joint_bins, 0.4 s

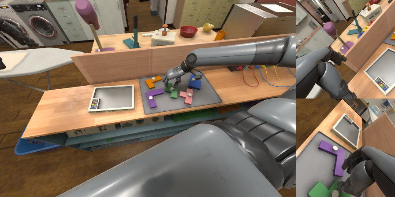R joints -35 110 17 123 120 -35 -50, 440 -344 122, 6 -10 -99, 47 88 -6, 31, tips 17 23 123, 26 71 124, 6 71 125, -13 40 67. L joints 53 65 -10 115 82 -96 20, 552 222 424, 1 0 -100, -86 51 -1, 96, tips 17 13 122, 29 -106 123, 6 -107 125, -18 -107 121. Torso joints 678. Camera 114 -30 601, 50 -23 -83, -42 -91 0

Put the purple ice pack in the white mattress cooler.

205 72 60 131 83 92 151 84 128 128 128 128 128 128 128 128 128 128 128 128 129 128 128 128 128 128 128 255 128 128 128 128 128 128 128 128 128 128 128 128 127
